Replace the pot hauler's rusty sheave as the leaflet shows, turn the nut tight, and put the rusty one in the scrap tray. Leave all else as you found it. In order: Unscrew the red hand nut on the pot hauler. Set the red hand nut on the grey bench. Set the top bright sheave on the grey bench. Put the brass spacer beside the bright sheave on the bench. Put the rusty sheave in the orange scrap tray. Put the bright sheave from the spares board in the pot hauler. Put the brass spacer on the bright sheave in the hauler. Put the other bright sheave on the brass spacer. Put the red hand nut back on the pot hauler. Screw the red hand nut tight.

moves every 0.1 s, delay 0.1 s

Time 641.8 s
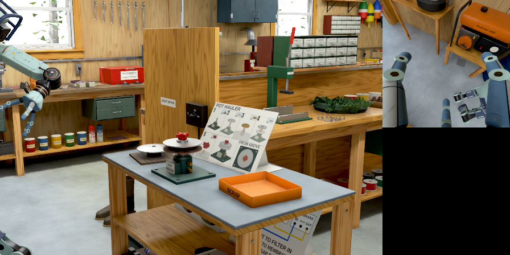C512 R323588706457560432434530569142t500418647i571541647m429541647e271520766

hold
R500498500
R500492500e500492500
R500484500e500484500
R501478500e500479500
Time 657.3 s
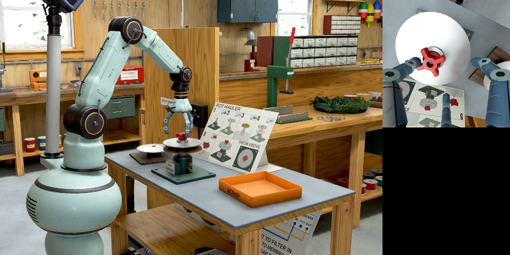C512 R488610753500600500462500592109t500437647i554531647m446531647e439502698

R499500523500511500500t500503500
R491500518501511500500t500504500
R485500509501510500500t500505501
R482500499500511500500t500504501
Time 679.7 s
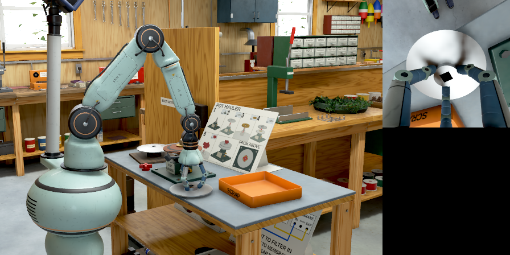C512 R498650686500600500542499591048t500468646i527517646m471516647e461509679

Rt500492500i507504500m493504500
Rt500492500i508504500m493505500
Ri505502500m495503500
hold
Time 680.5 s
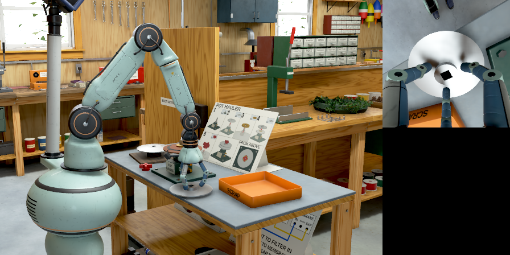C512 R498647685500600500542500591066t500459646i535520646m464521646e460508678

R500480500
R501485500
R501492500
R500497500
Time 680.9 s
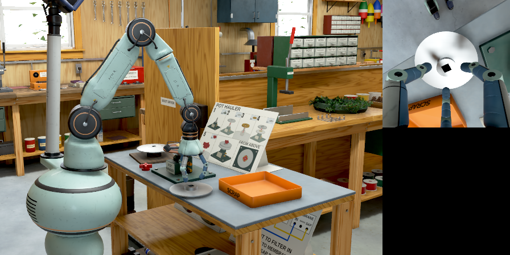C512 R498640685500600500542499591066t500459646i535520646m464520646e454503677

R500499500
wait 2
Rt500498501i502501501m499501501
Rt500488504i511506503m490506503
Rt500474504i523513503m478513503
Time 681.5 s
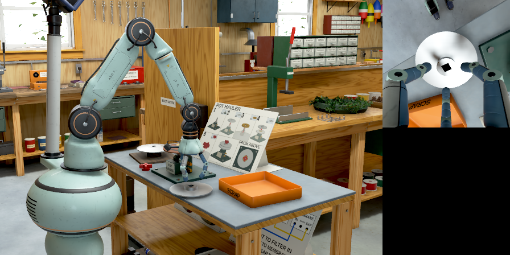C512 R498639685500600500542500591069t500458647i536521647m463521647e453503677

Rt500468500i528516500m470518499
Rt500474497i525515497m475515497
Rt500484497
Rt500491498
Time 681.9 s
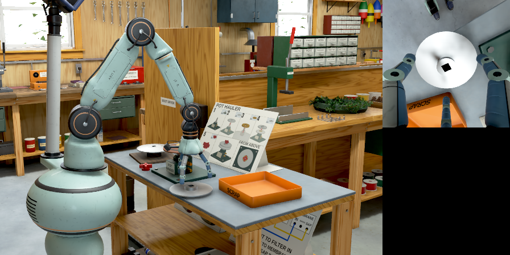C512 R498639685500600500542500591139t500423648i567539648m433539648e453503677

hold
Ri501500500
R500495500t500501500
R500485500
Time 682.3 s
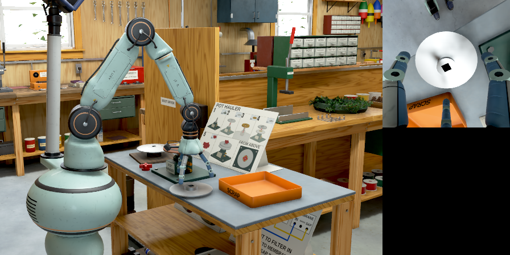C512 R498639685500600500542500591142t500416647i571541647m429541647e453503677

R500472501t500513500i490494500m510494500
R500459501
R499452506t500510499i491495499m509495499
R498451513t500507499i491495499m509495499
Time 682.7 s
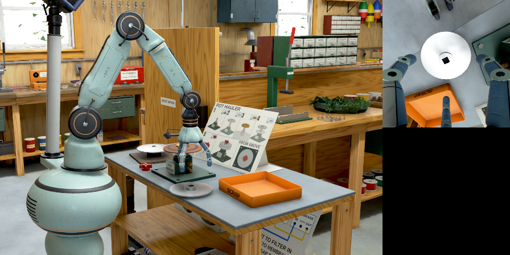C512 R498625686501600500542499591126t500429647i561536647m439535647e444498675

R497457524t500506500i490494500m509495500
R495466536t500506500i490494500m510494500
R494476545t500506500i489494500m511494500
R493486551t500507500i490494500m510494500
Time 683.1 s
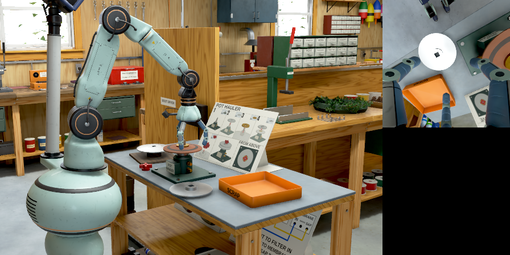C512 R496608698501600500542500591104t500437647i550529647m450529647e432492675

R492495552t500508500i490494500m510494500
R492500552t500508500i490494496m510494496
R492501553t500509500i490494492m510494492
R492502553t500509500i493496494m507496494
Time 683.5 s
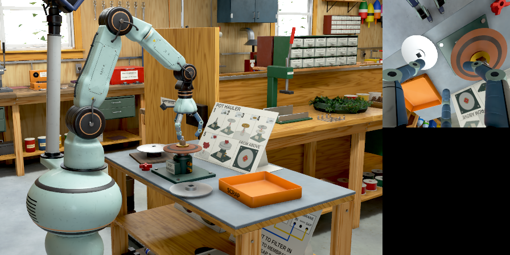C512 R492605720500600500542500591077t500446647i537521644m463521644e431493680

R493501546t500510498i496498494m504497494
R495501537t500512493i496498495m504498495
R497501526t500512489
R498501515t500505495
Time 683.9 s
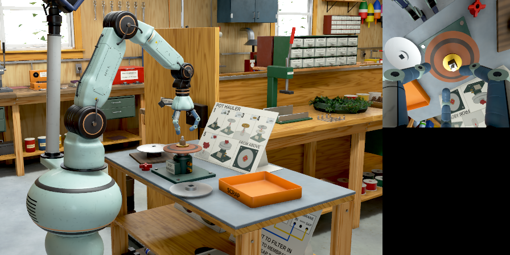C512 R490605739500600500543500591057t500461642i530517636m470517636e434497689

R499501506t500503496i500500499m500500499
R500500502t500502499i499499499m501499499
Rt500505500i492495496m508495496
Rt500500499i501500500m499500500
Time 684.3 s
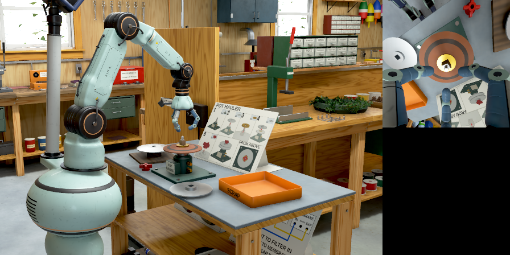C512 R489606741500600500542500591051t500466637i528516635m471516635e435497691

Rt500499498
R500505500i504503502m496503502
R500513500
R500523500
